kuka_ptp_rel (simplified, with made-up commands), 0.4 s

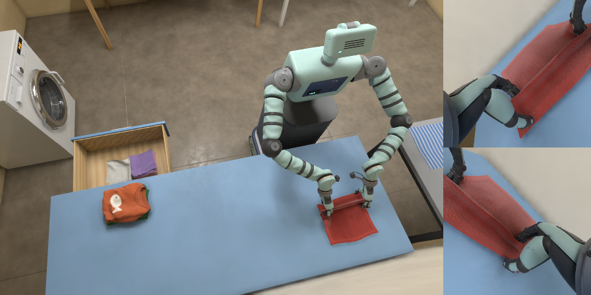R joints 73 37 -78 79 57 -65 94, 611 -86 814, 1 7 -100, 100 0 1, 41, tips 13 16 104, 17 67 105, 4 74 105. L joints 64 36 -64 80 54 -72 87, 611 101 814, 1 -7 -100, -100 -1 -1, 52, tips 13 -8 104, 17 -73 106, 4 -72 105. Torso joints 238. Base. Camera 794 -661 2147, -42 9 -90, 21 98 0

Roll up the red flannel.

R: PTP_REL {A1 0.28, A2 0.95, A3 0.38, A4 2.09, A5 0.15, A6 -1.44, A7 1.13}
R: GRIP(45.1)
R: SET_thumb({thumb_x -0.9, thumb_y -5.0, thumb_z 0.1})
R: SET_index({index_x 0.0, index_y 2.4, index_z -0.4})
R: SET_middle({middle_x 0.0, middle_y -0.3, middle_z -0.2})
L: PTP_REL {A1 -0.01, A2 0.97, A3 0.43, A4 2.46, A5 0.33, A6 -1.84, A7 1.33}
L: GRIP(54.4)
L: SET_thumb({thumb_x 0.1, thumb_y 1.9, thumb_z 0.0})
L: SET_index({index_x 1.0, index_y -1.2, index_z 0.0})
L: SET_middle({middle_x 0.1, middle_y -3.7, middle_z 0.8})
